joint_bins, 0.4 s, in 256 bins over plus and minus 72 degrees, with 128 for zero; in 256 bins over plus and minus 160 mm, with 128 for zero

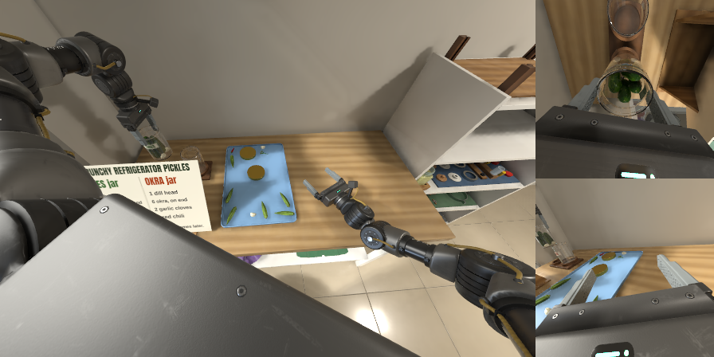R joints 55 20 -109 76 34 3 -115, 599 41 138, 53 85 -5, 85 -53 0, 108. L joints 125 70 -144 67 -74 18 -166, 420 706 249, 0 0 -100, -94 -33 0, 82. Torso joints 883. Base. Head 26 53. Camera 116 34 720, 54 26 -80, 43 -90 0

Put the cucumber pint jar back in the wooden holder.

128 128 128 128 128 128 128 251 100 131 147 124 137 124 127 161 128 128 128 128 128 128
